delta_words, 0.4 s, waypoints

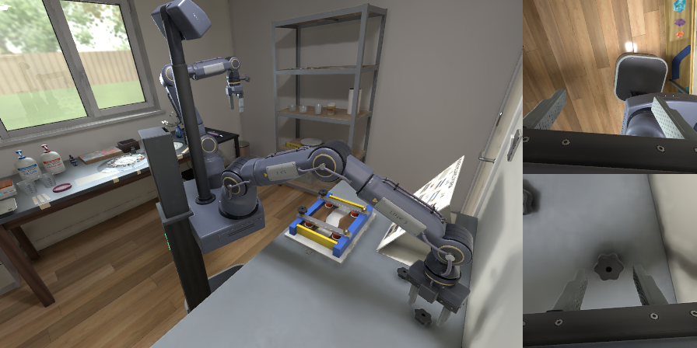R 386 607 385, 0 100 0, 53 0 -85, 58. L -151 239 1313, 0 100 0, 52 0 -86, 110. Base. Camera 653, -3 44 90, 100 6 0

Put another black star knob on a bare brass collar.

R down 20 away 1 tipaway 0 L right 0 tipaway 0 B500500500
